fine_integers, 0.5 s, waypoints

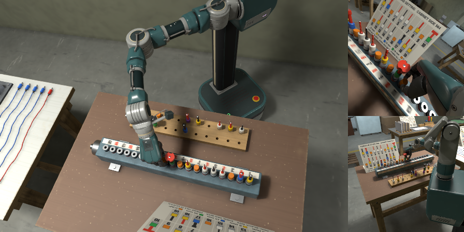R 424 -653 902, 9 15 -98, 90 -44 2, 5, tips 15 33 124, 16 62 125, 7 45 63, -10 43 56, -22 42 51. Base. Camera 809 -673 1874, -47 13 -87, 49 86 -13
42435,-65251,90216,-25867,-16251,-2434,521,1496,3331,12356,1556,6240,12478,682,4463,6306,-1042,4261,5591,-2193,4157,5090,0,0,0

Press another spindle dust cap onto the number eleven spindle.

42521,-65367,90093,-25873,-16247,-2356,0,1819,5930,11251,2012,3748,11434,679,4472,6309,-1064,4286,5561,-2122,4076,5149,8,-8,0
